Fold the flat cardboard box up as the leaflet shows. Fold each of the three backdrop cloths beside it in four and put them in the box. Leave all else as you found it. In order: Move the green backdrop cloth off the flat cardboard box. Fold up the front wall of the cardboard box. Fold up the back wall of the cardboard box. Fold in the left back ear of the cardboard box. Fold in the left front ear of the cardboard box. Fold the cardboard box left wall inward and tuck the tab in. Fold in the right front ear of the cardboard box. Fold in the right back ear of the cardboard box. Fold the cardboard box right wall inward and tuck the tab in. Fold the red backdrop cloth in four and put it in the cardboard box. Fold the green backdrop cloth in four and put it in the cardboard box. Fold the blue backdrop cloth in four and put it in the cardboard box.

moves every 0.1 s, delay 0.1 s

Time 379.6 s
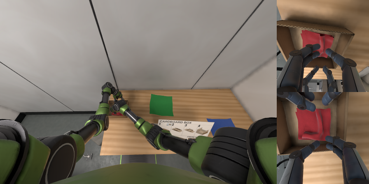C556 R452718337508598519599491505014t500484645i512515647m488516647e527647268 L450717361504598481600497504014t500516646i512485646m488485646e440643287

hold
L502498499
hold
hold
R501499499
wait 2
R508496500499500501500t500491500i500509500m500508500
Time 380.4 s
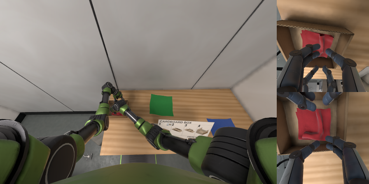C556 R451718337508598519599491505014t500484645i512515647m488516647e527647268 L451717361504598481600497504014t500516646i512485646m488485646e440643287

R517492501498499501500t500483500i500517500m500517500
R530489503497498502500t500476500i500523500m500523500
R541489505496497502500t500474500i500526500m500526500
R547493509496497503500t500473500i500529500m500528500
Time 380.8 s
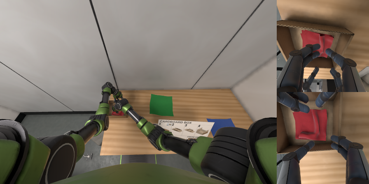C556 R459715338506598517599492507059t500461646i512536647m488537647e532649266 L451717361504598481600497504014t500516646i512485646m488485646e440643287

R550497512495496502500t500474500i500526500m500529500
R549500516494496502500t500479500i500523500m500520500
R548502519494496502500t500486499i500514499m500514499
R548503521494496502500m500506499
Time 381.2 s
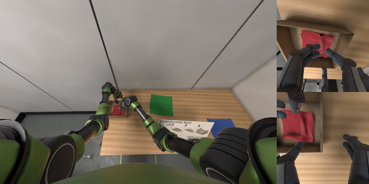C556 R474715342503599511599496511115t500433646i512566647m488565647e538651267 L450717361504598481600497504014t500516646i512485646m488485646e440643287

R548504522494496501500
R548504521495497501500 L501499499
R548504520496498501500
R548505518497498500500
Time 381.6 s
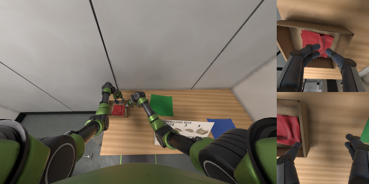C556 R489716349501600505599498515120t500431645i512568647m488568647e542650270 L451717361504598481600497504014t500516646i512485646m488485646e440643287

R549506517497498500500
R549507515497498500500
R549508515498498500500
R549509514
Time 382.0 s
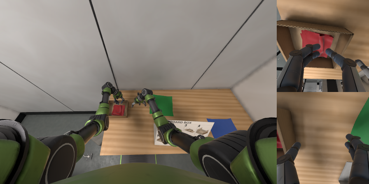C556 R505719355500600502598499517120t500431645i512568647m488568647e546649274 L451717361504598481600497504014t500516646i512485646m488485646e440643287

R549509513499499500500
R549510512499499500500
R549511512499499500500
R549512511499499499500
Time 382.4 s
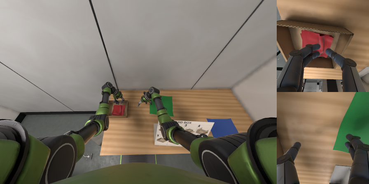C556 R521722359500600501598500519120t500431645i512568646m488568647e550648278 L451717361504598481600497504014t500516646i512485646m488485646e440643287

R550512510
R550512508
R550512508
R549513507
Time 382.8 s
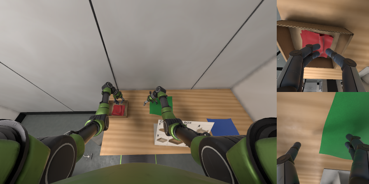C556 R537726363500600500598500519120t500431645i512568646m488568647e555646283 L450717361504598481600497504014t500516646i512485646m488485646e440643287

R549514506
R548516506
R546518505
R538518504500500500500
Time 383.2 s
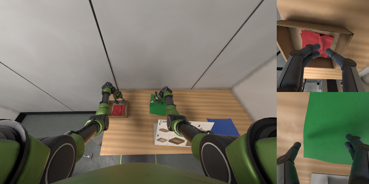C556 R552732365500600500598500519120t500431645i512568646m488568647e560643289 L450717361504598481600497504014t500516646i512485646m488485646e440643287

R529516503
R517511501
hold
hold
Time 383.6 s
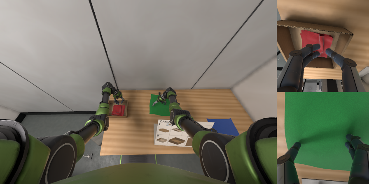C556 R559736366500600500598500519120t500431645i512568646m488568647e564639294 L450717361504598481600497504014t500516646i512485646m488485646e439643287

hold
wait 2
R500500499
R500501499
hold
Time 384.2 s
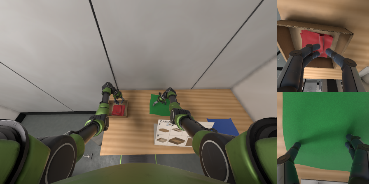C556 R560737366500600500598500519120t500431645i512568646m488568647e564638295 L450717361504598481600497504014t500516646i512485646m488485646e439643287

R500501498
R500501498
R500502498
hold
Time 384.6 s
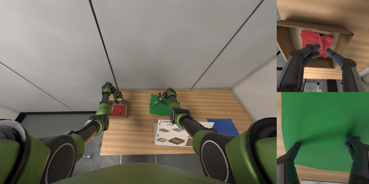C556 R560737366500600500598500519120t500431645i512568646m488568647e564638295 L450717361504598481600497504014t500516646i512485646m488485646e440643287

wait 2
Rt500501500
Rt500501501
hold
R497500498
R493501497
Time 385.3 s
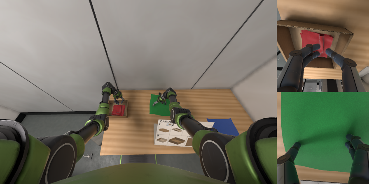C556 R560737366500600500598500519120t500430646i512568646m488568647e564638296 L450717361504598481600497504014t500516646i512485646m488485646e440643287

R486501496
R479501495
R473501495
R470501494i500500501
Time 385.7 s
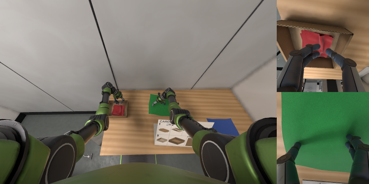C556 R555737366500600500598500519120t500431646i512568646m488568646e562639294 L450717361504598481600497504014t500516646i512485646m488485646e439643287

R470501494
R470501494
R470501494t500500499i500498500
R470501494
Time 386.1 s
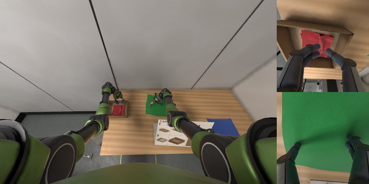C556 R547737365500600500598500519121t500431646i512570647m488568646e559641292 L450717361504598481600497504014t500516646i512485646m488485646e440643287

R469501494
R469501494i500498500
R469501494
R470501494
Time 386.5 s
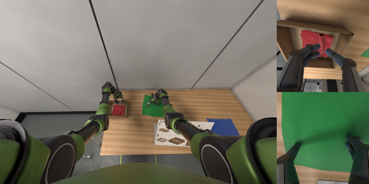C556 R537738364501600500598499519120t500431645i512568646m488568646e554643289 L450717361504598481600497504014t500516646i512485646m488485646e440643287

R470501494i500499501
R470501494t500499501
R470501494
R470501494
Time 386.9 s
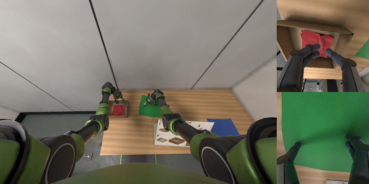C556 R527738362500600500598500519121t500431645i512569647m488568646e551643288 L450717361504598481600497504014t500516646i512485646m488485646e440643287

R470502494
R470501494
R470501494
R470501494t500501500
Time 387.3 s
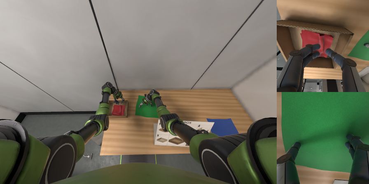C556 R518737361500600500598500519121t500430646i512569647m488568646e547643288 L450717361504598481600497504014t500516646i512485646m488485646e440643287

R470501494
R470501494i500498500
R472501495
R477501495i500498500
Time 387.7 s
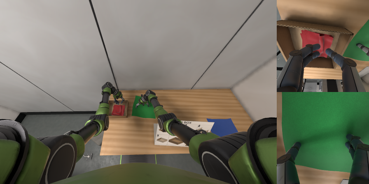C556 R509737360500600500598500519120t500431646i512568647m488568646e543642288 L451717361504598481600497504014t500516646i512485646m488485646e440643287

R484501496
R491501496t500500499
hold
hold
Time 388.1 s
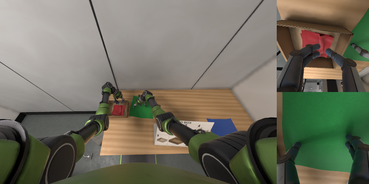C556 R504737359500600500598500519120t500431646i512567646m488568646e542642289 L451717361504598481600497504014t500516646i512485646m488485646e440643287

Rt500499500i500499501
hold
R499499498t500506500i500494500m500495500 Lt500504500i500496500m500496500
R499492497t500513500i500488500m500487500 Lt500513500i500488500m500487500
R497483496t500513500i500488500m500487500 Lt500521500i500480500m500480500
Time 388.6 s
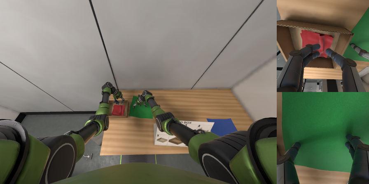C556 R503737359500600500598500519115t500434645i512565647m488566646e542642288 L451717361504598481600497504018t500518646i512483646m488483646e440643287

R494469493500501500500t500513500i500488500m500488500 Lt500525499i500475500m500476500
R490459487t500513500i500488500m500487500 Lt500527500i500472500m500472500
R485455478501502499500t500513500i500488500m500487500 Lt500524500i500474500m500474500
R482458471501503497500t500513500i500488500m500488500 Li500483500
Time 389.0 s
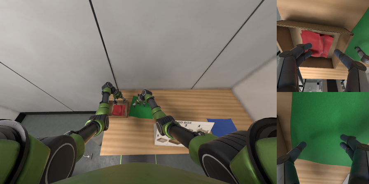C556 R501728357500600500598500518082t500451645i512549647m488549646e543647279 L451717361504598481600497504075t500547646i512455647m488455647e440643287

R479464463501504496500t500506500i500495500m500495500
R479469458500504496500t500505500i500495500m500495500
R481476452500504497500t500504500 Lm500499500
R484482449500505499500t500512498i500491499m500490499
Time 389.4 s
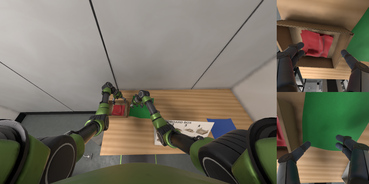C556 R495716346505600501599495515064t500460645i512541647m488541646e544652267 L451717361504598481600497504099t500559646i512443647m488442647e440643287

R487487446500505500500t500502500i500498500m500498500
R489490445499505500500t500497500i500499500
R491492444499505500500t500494501
R493494444499504500500 L502499499
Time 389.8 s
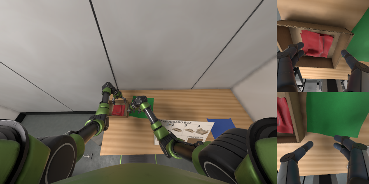C556 R490712329505600501599495509058t500463645i512537646m488537646e548655253 L451717361504598481600497504100t500559646i512443647m488442647e440643287

R496496444500504500500 L507497499501501500500
R499498444500504501500 L515495498502501501500
R503500443500504501500 L526492496503502501500
R506501443500504502500 L536492495504503502500
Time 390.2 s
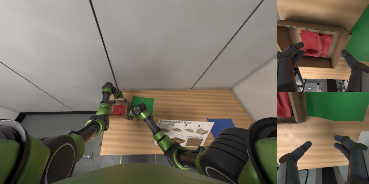C556 R489711311505600501600495504060t500461645i512538646m488538646e556656240 L453716361504598482600497503100t500559646i512443647m488442647e442644286

R509502444500503503500 L542494493504504502500
R511503444500503504500 L545498493505504501500
R513504445499503504500 L545503491505504501500
R514505445499503503500 L544506490505503500500
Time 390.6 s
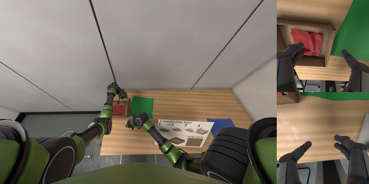C556 R491712293502600501600498501060t500461645i512538646m488538646e568654228 L466715360501599486600499499100t500559646i512443647m488442647e446646282

R515506446499503502500 L543509489505503500500
R517507446 L543510488505504500500
R520508447500502501500 L542512488505504500500
R522510448500502501500 L542514488505504500500
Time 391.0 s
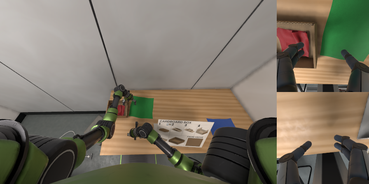C556 R496714276500600500600500498060t500461645i512538646m488538646e582649221 L480718357500600492600500495100t500559646i512443647m488442647e451648278

R525511451500502500500 L541516488505504500500
R527513454500502500500 L540518489505504500500
R524512461 L538521489504505500500
R519510469 L536525489504504500500
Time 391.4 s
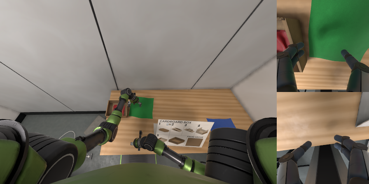C556 R502717262500600500600500496060t500461645i512538646m488538646e594645220 L492722354499600496600501491100t500559646i512443647m488442647e453649276

R512506481 L534527490503504499500
R506503490 L532528490503503499500
L526525492
L519521494
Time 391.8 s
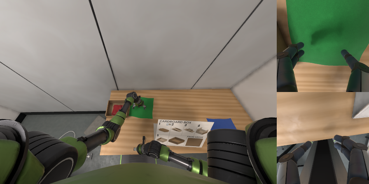C556 R508720255500600500600500495060t500461645i512538646m488538646e602641223 L504732351499600500599501486100t500559646i512443647m488442647e458647277

L511513496
L505506498
hold
R499499499500501500500
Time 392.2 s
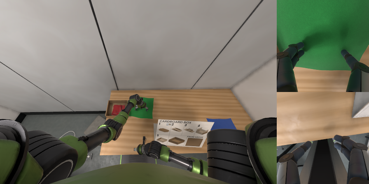C556 R508720255500600500600500495060t500461645i512538646m488538646e602641223 L508737350499600501599501486100t500559646i512443647m488442647e460646279

hold
hold
R499500499500500500500
hold
hold
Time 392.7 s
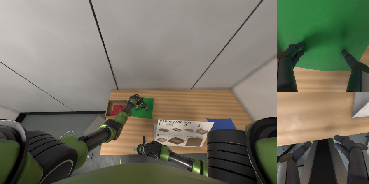C556 R508720255500600500600500494060t500461645i512538646m488538646e602641223 L508737350499600501599501486100t500559646i512443647m488442647e460646279

L498500499
hold
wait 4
L499500499
L499501499
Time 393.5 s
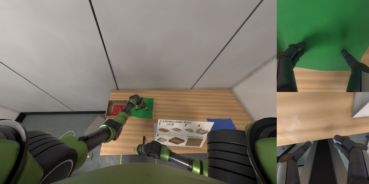C556 R508720255500600500600500494060t500461645i512538646m488538646e602641223 L508737350499600501599501486100t500559646i512443647m488442647e460646279

L500502500
L500502500
L500502500
L499502499
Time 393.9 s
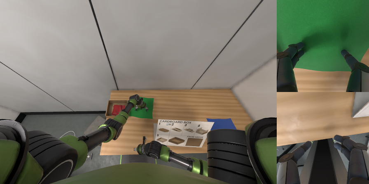C556 R508720255500600500600500494060t500461645i512538646m488538646e602641223 L508737350499600501599501486100t500559646i512442647m488442647e460646279

hold
hold
L499502497
L498502493t500501499
L497502486
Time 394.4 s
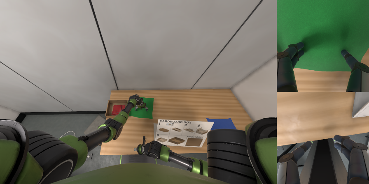C556 R508720255500600500600500494060t500461645i512538646m488538646e602641223 L508737350499600501599501486100t500559646i512442647m488441647e460646279

L496501479m500501499
L495501473
L495501471i500500499
L495502470
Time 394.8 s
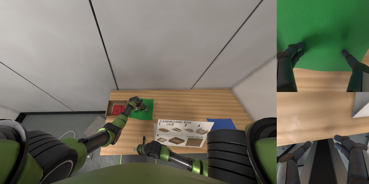C556 R508720255500600500600500494060t500461645i512538646m488538646e602641223 L507737343499600501599501486101t500560645i512442647m488443646e458650271

L495502471t500500501m500500501
L495502471
L495502471t500499501i500500501m500500501
L495502470
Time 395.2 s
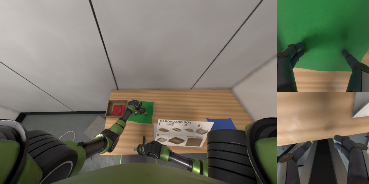C556 R508720255500600500600500494060t500461645i512538646m488538646e602641223 L506737335499600501599501486101t500560646i512442646m488442646e454653263

L495502470
L494503470
L494502470
L494502470t500499500
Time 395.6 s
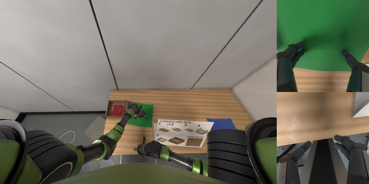C556 R508720255500600500600500494060t500461645i512538646m488538646e602641223 L505737326499600501599501486101t500560646i512442647m488442647e451655254

L495502470
L495502470
L495502470
L495502470
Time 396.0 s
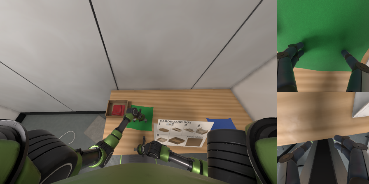C556 R508720255500600500600500494060t500461645i512538646m488538646e602641223 L503737318499600501599501486100t500559646i512442647m488442647e448656248

L495502470
L495502471
L495502471
L495502471
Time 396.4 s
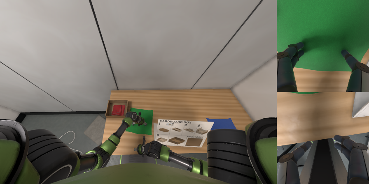C556 R508720255500600500600500494060t500461645i512538646m488538646e602641223 L502737308499600501599501486100t500559646i512442647m488442647e443656239

L494502471
L495502471i500501499m500501500
L495502470
L495502470
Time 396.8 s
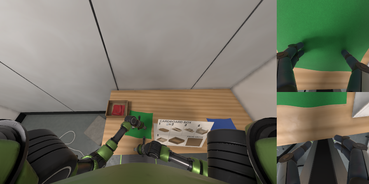C556 R508720255500600500600500494060t500461645i512538646m488538646e602641223 L501737300499600501599501486100t500559645i512443646m488442646e439655233

L495502471i500499500
L495502473
L495502477m500501501
L496502483
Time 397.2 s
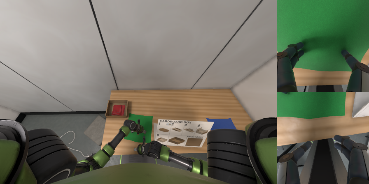C556 R508720255500600500600500494060t500461645i512538646m488538646e602641223 L500737291499600501599501486100t500559645i512442646m488442646e434654228

hold
hold
Lm500502500
hold
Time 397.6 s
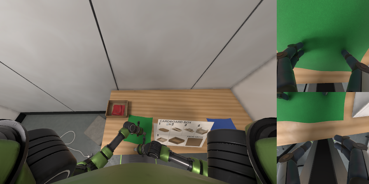C556 R508720255500600500600500494060t500461645i512538646m488538646e602641223 L499737289499600501599501486100t500559645i512442646m488442647e433654226

hold
L499497501t500491500i500510500m500508500
L500491504499500500500t500488500i500513500m500512500
R496501503500501500500 L501485511t500488500i500513500m500512500
R493503506 L503481519t500488500i500513500m500512500
R487506512500503500500 L504485526t500495500i500506500m500510500
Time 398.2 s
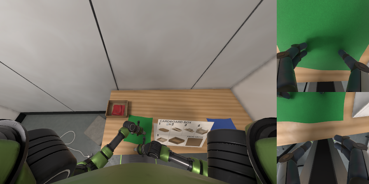C556 R507720255500600500600500494060t500461645i512538646m488538646e601641223 L500735291499600500599501486077t500547646i512454646m488453646e434654227

R484509516500504499500 L504490531t500495500i500505500m500505500
R482511520500504499500 L504495534t500499500i500501500m500501500
R482513521500504499500 L504497536t500490499i500508500m500506500
R484515522500504499500 L505498536t500497500i500502500m500502500
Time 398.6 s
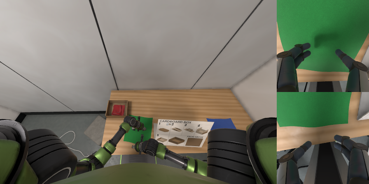C556 R502723260501600500600499490060t500461645i512538646m488538646e594645223 L501731301500600500599500486065t500542646i512460646m488460647e440655234

R486516522 L505499536t500493499i500505500m500506499
R489518522500503500500 L505500535t500502500i500499500m500499500
R492519523 L505502535m500499500
R495521522 L505506534
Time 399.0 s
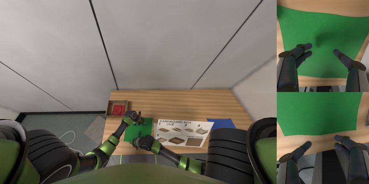C556 R498728268501600500599499486060t500461645i512538646m488538646e585649224 L503731312499600500599500486056t500537645i512464646m488463646e445656243

R498521521 L504511532500500501500
R500519517 L503514524
R501515513 L502514516
R501510507 L501510508
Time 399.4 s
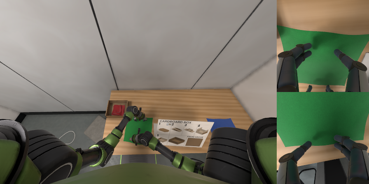C556 R497734274501600499599499486060t500461645i512538646m488538646e580650223 L504734321499600499599501486059t500539645i512463646m488462646e449655250

hold
hold
hold
hold
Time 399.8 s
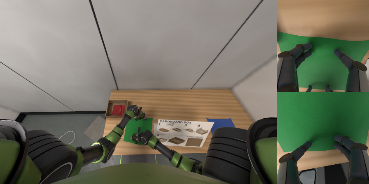C556 R498737276501600500599499486060t500461645i512538646m488538646e578651224 L504737324499600499599501486059t500539645i512463646m488462646e450655253

L500500499
R500501500 L500501499
R500502499 L500502499
R500503499 L499503499
R500503499 L499504499
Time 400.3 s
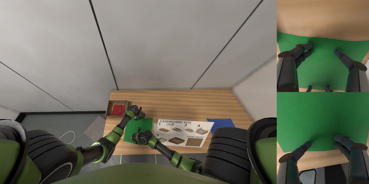C556 R498737276501600500599499486060t500461645i512538646m488538646e578651224 L504737324499600500599501486059t500539645i512463646m488462646e450655253

R500504499 L499503499
Lt500501501i500499501
R500503499 L499502499
Rt500499501
